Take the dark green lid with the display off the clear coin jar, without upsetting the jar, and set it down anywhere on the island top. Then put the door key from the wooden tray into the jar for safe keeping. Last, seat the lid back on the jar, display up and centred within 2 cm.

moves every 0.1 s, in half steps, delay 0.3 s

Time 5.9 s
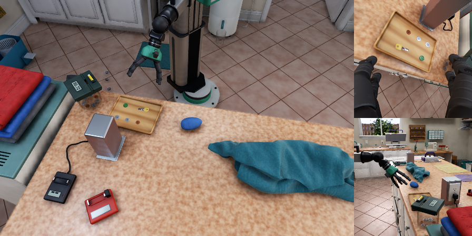C555 R461700452465573442411455496126t518426647i518574647m482574647r482426647e495655510

R399484501476542489500
R397484502476542489500
R400482503473542488500
R399482501471540490500
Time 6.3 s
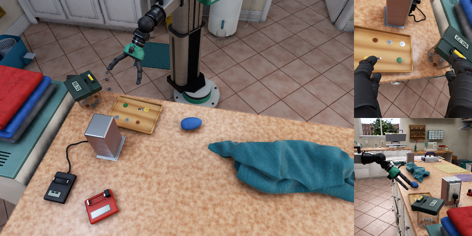C555 R438696452453568443412467533126t518426647i518574647m482574647r482426647e481655509

R402482502474538490500
R409484501475536491500
R424484501479530493500
R446490502483522495500
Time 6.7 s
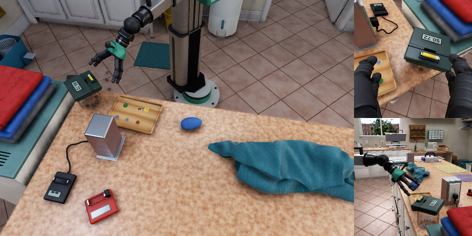C555 R415693453442561446425485564126t518426647i518574647m482574647r482426647e466655507

R464492500490514497500
R484496500494506499500
hold
hold
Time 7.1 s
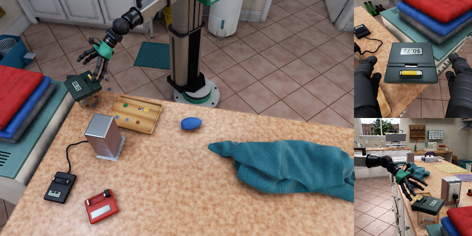C555 R399690454434556450439499580126t518426647i518574647m482574647r482426647e454655504

R500500500
hold
Rt500495498i500505498m500505498r500495498
Rt500486492i500515493m500515493r500485493
Rt500478485i500523486m500523486r500477486
Rt500479483i500523484m500523484r500477484
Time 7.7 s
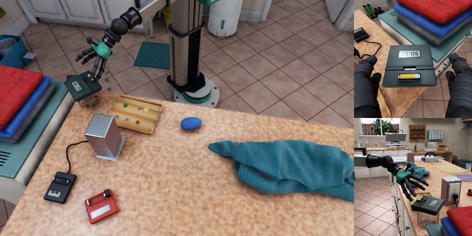C555 R398689454434556450440500580126t518426647i518574647m482574647r482426647e454655504

Rt500486488
hold
hold
hold
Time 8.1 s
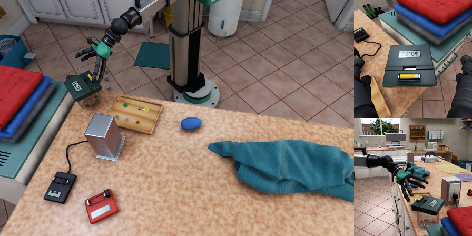C555 R398689454434556450440500580126t518405633i518594635m482594635r482406635e454655504

R495502494t500504503i500495503m500495503r500505503
R487502487t500512510i500487509m500487509r500513509
R479500476i500487508m500487508r500513508
R471498467t500506505i500490506m500490506r500510506
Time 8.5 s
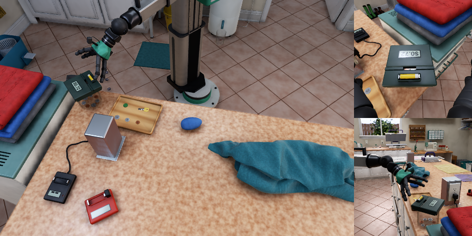C555 R398689454434556450440500580126t518399627i518601629m482601629r482399629e454655504

R467500465t500505504i500498501m500498501r500502501
R468500466t500502501i500497502m500497502r500503502
R476500473t500507504i500489506m500489506r500511506
R485500481t500504502i500495503m500495503r500505503
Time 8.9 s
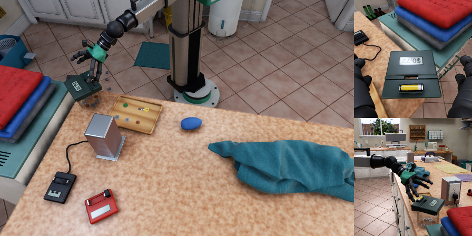C555 R392689447434556450440500580126t518410637i518588638m482588638r482412638e448655498

Rt500500501i500501499m500501499r500499499
R499498498t500498499
Ri500504498m500504498r500496498
R500500500
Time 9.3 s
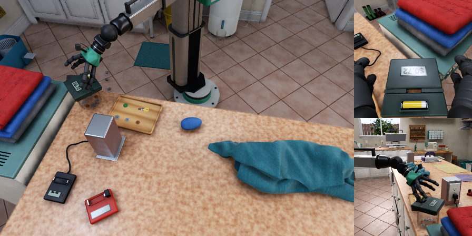C555 R388690443434556450440500580126t518416640i518582641m482582641r482418641e444655494

hold
R500510500e498508501
R500526500e498526501
R500542500e498538501
R500546500e498544501
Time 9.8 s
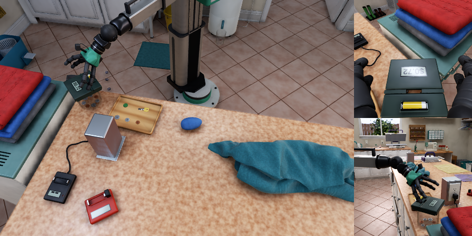C555 R388689443434556450440500580126t518414639i518587639m482587639r482413639e444655493

R500540500e500540500
R500526500e500526500
hold
hold
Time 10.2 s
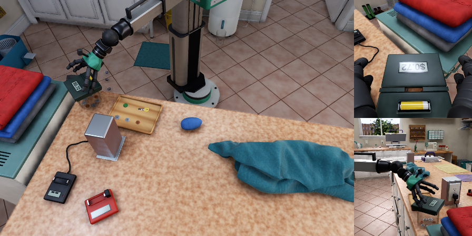C555 R388698443434556450440500580126t518414639i518587639m482587639r482413639e444665493

hold
hold
Rt500504503i500497502m500497502r500503502
Rt500512508i500489507m500489507r500511507
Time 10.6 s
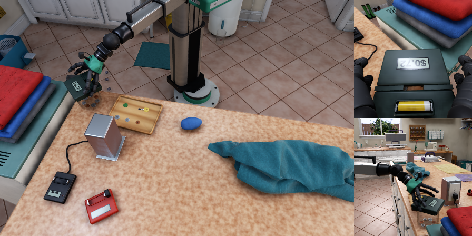C555 R388700443434556450440500580126t518414639i518587639m482587639r482413639e444666493

Rt500513507i500488507m500488507r500512507
Rt500511505i500488506m500488506r500512506
Rt500508501i500488503m500497501r500512503
Ri500490501m500501499r500499499
Ri500495500r500498499
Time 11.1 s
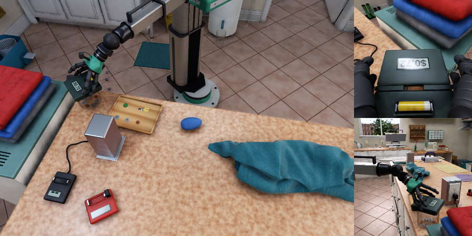C555 R388700443434556450440500580126t518425646i518577645m482578644r482422644e444666493

Rt500503500i500498500m500501500
Rt500497500i500495501m500495502r500512504
Rt500504503i500481503m500481507r500526506
Rt500514505i500469502m500468509r500538506
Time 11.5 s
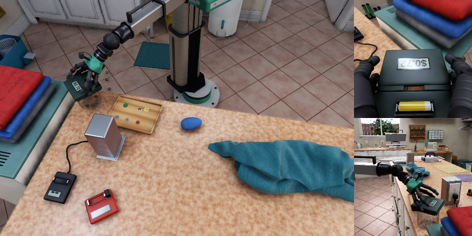C555 R388700443434556450440500580118t518432647i518566647m482579643r482422644e444666493

Rt500519504i500467500m500462508r500542504
Rt500515503i500477499
Rt500483495i500527497m500493502r500505501
Rt500486495i500534498m500486503r500506501
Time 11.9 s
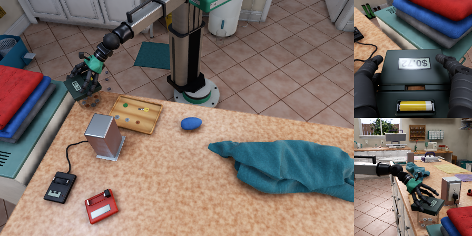C555 R388700443434556450440500580079t518444651i518539649m482578644r482429646e444666493

Rt500489495m500483503r500508501
R500500500m500481503r500511502
Rm500482503r500514503
Rm500482504r500517505
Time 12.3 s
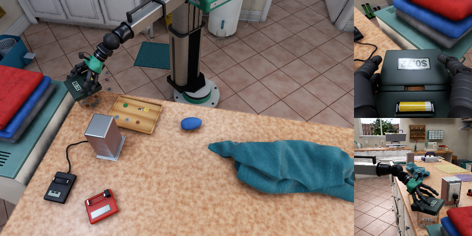C555 R388700443434556450440500580111t518434647i518562647m482575644r482425644e444666493

Rm500481505r500519505
R500494500m500479505r500521506
R500480500m500478505r500523506e500480500
R500466500m500476505r500525506e500466500
R501460502m500475506r500527507e500460500
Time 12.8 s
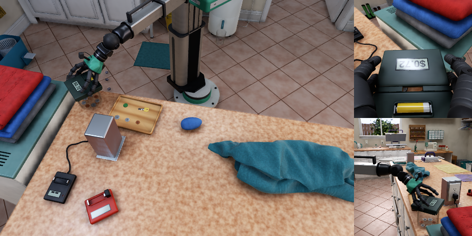C555 R388700443434556450440500580115t518434646i518565647m482573643r482424643e444666493

R501466502m500473506r500529507e500464500
R500480500m500472506r500530507e500480500
Rm500470507r500532507
Rm500468507r500533506
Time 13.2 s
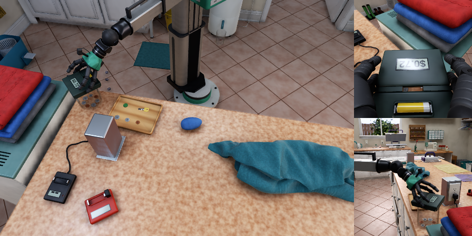C555 R388693443434556450440500580115t518434646i518565647m482573643r482425643e444658493

Rm500466507r500534506
Rm500464506r500536506
Rm500462506r500537506
R509500498m500461506r500539506
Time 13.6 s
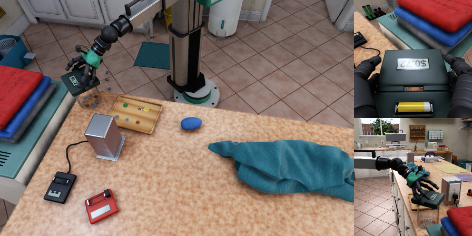C555 R388692443434556450440500580115t518434646i518565647m482574644r482426644e444657493

R521500491500498500500m500459506r500540506
R542500482m500458506r500542505
R561500474500498500500m500456505r500543505
R579500468500496500500m500455505r500545505
R591500463500496500500m500453505r500546505
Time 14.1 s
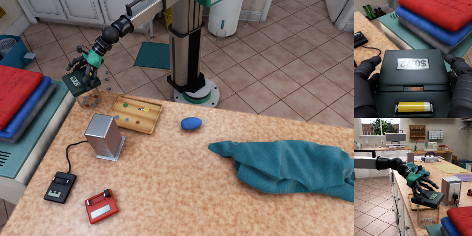C555 R391692441434556449439500579115t518434646i518565647m482574644r482426644e448657492

R599500460500496500500m500452504r500548504
R599500460500496500500m500450504r500549504
R596500460500494500500r500550504
R597500458
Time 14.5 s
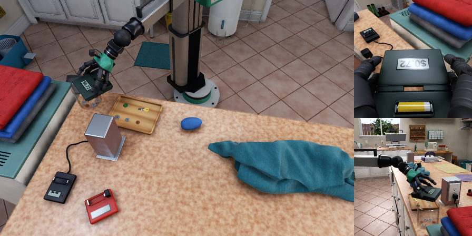C555 R407692435435556448438500578115t518434646i518565647m482574644r482427644e460657488

R597502458500496500500
R599502460500494500500
R596500457
R594500454500496500500
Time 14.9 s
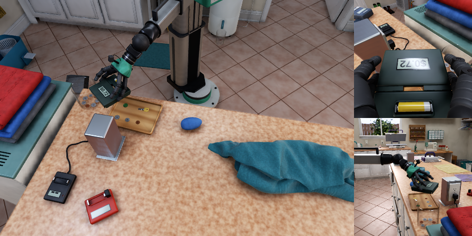C555 R431692424437556446435500576115t518434646i518565647m482574644r482427644e483657479

R589502445500494500500
R584500438500494500500
R575500427499496498500
R568502418499496498500
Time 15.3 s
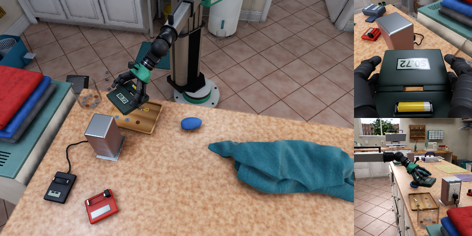C555 R452692414439556444432499574115t518434646i518565647m482574644r482427644e500657470

R554502411500494500500
R541500406500494500500
R528500401500496500500
R518500397500496500500
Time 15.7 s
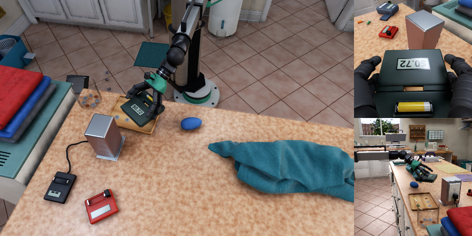C555 R467692399441556442430500572115t518434646i518565647m482574644r482427644e509657459

R508500394500496500500
R499500396500496500500
R495500404500496500500
R494500415
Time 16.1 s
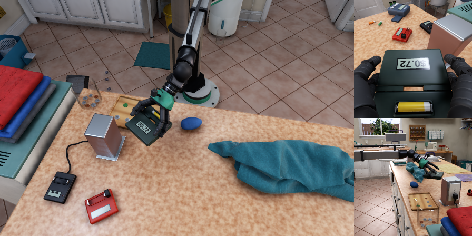C555 R473692374443556440428500569115t518434646i518565647m482574644r482427644e514657433

R497498438499498498500
R497498461
R497498480500498500500
hold
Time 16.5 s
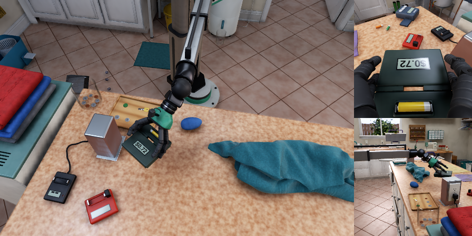C555 R472692356444556439426499568115t518434646i518565647m482574644r482427644e512657418

hold
hold
hold
R500500500
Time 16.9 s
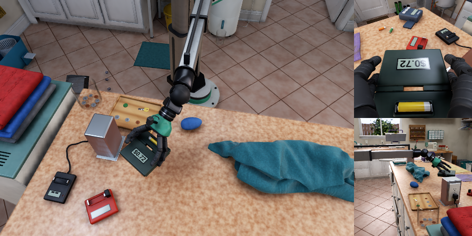C555 R472692350445556438426500567115t518434646i518565647m482574644r482427644e511657412

R500506500e502506499
R500518500e502518499
R500532500e500532500
R500544500e500540500
R500552500e498544497
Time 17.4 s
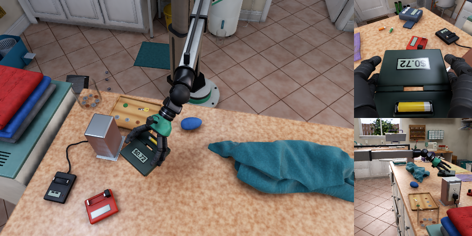C555 R472693350445556438426500567115t518434646i518565647m482574644r482427644e511659412

R500554500e498544497
R501552502e499544498
R501552502e499542498
R500548500e500544500
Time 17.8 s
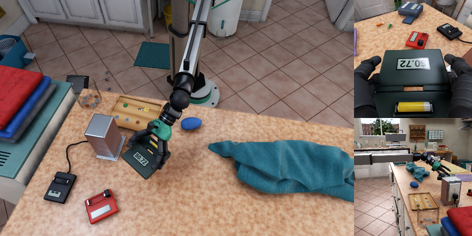C555 R472701350445557439426500567115t518434646i518565647m482574644r482427644e511666412

R500548500e500544500
R500548500e500542500
R500548500e500544500
R500548500e500542500
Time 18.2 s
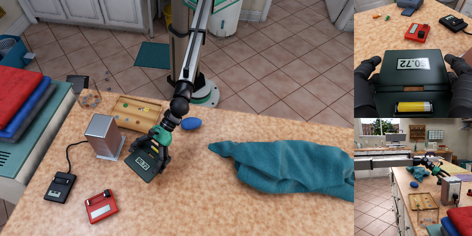C555 R472712350445557439426500567115t518434646i518565647m482574644r482427644e511676412

R501546502e500542500
R501540502e502542503
R500526500e504532502
R500510500e500514500
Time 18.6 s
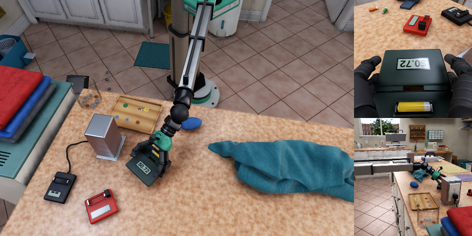C555 R472723350445557439426500567115t518434646i518565647m482574644r482427644e511689412

R500500500
hold
hold
hold
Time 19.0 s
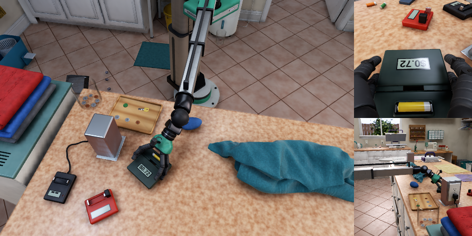C555 R472727350445556438426500567115t518434646i518565647m482574644r482427644e511693412

Rt500492500i500509500m500500503r500500503
Rt500484496i500517495m500510498r500490498
Rt500477489i500523489m500520490r500480490
Rt500475484i500527484m500529480r500471480
Rt500481486i500522486m500522484r500478484
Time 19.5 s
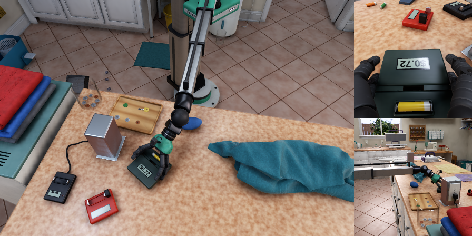C555 R472727350445556438426500567125t518429646i518571646m482576645r482424645e511693412

Rt500488491m500511492r500489492
Rt500495496m500501499
Rt500498498r500501501
Rt500500499
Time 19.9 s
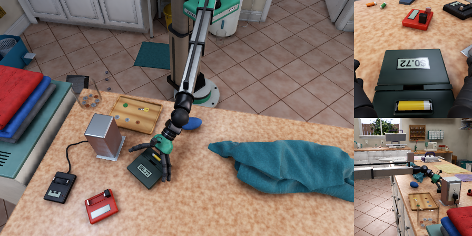C555 R472727350445556438426500567126t518402630i518599631m482603628r482397628e511693412

R500496500
R500486500e500486500
R500472500e500472500
R500458500e501462502
R500446500e502456503
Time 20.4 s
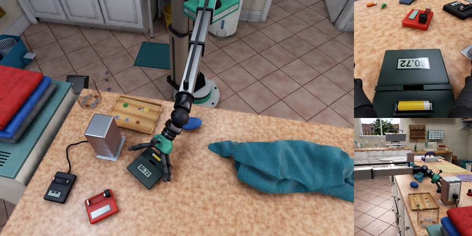C555 R472727350445556438426500567126t518399627i518602629m482602629r482398629e511691412

R500442500e504456505
R500446500e502456503
R500448500e501456502
R500452500e501458502
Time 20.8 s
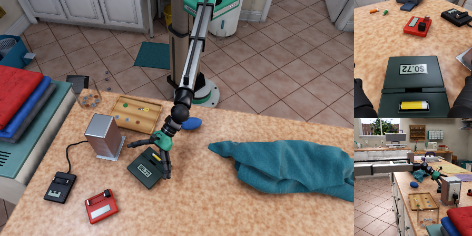C555 R472717350444555438426500567126t518399627i518602629m482602629r482398629e511682413

R500452500e500458500
R500450500e501458502
R500454500e500458500
R500466500e498460497
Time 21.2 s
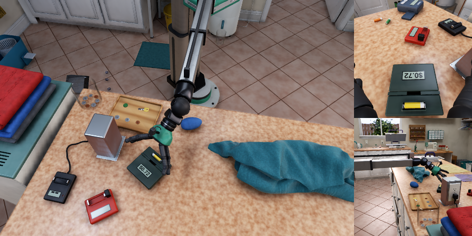C555 R472707350444555438426500567126t518399627i518602629m482602629r482398629e511672413

R500484500
hold
hold
hold
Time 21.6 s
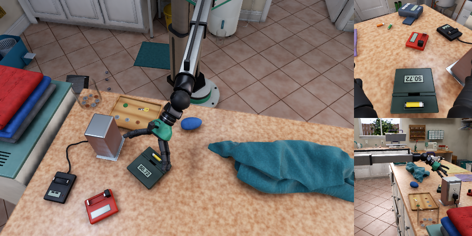C555 R472699350445556438426500567126t518399627i518602629m482602629r482398629e511665412

hold
Rr500501500
Rt500506506i500494505m500494505r500506505
Rt500515512i500485511m500484511r500515511
Rt500524517i500476516m500476516r500523515
Rt500521513i500477513m500477513r500523513
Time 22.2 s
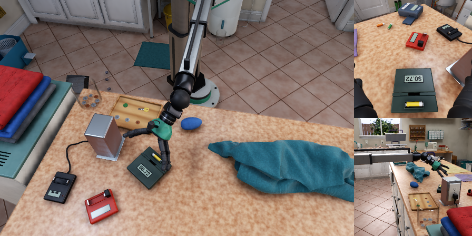C555 R472699350445556438426500567126t518399627i518602629m482602629r482398629e511664412

Rt500513508m500485508
hold
Rt500502501
Ri500499501
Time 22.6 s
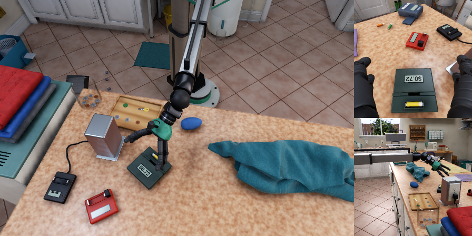C555 R472699350445556438426500567126t518423645i518578644m482578644r482422644e511664412

R500500503501498502500t500506500i500492501m500492501r500508501
R497500510506496508500t500511500i500487500m500487500r500513500
R493500521514492514500t500511500i500488500m500488500r500512500
R492500535521486524500t500509500i500490500m500490500r500511500
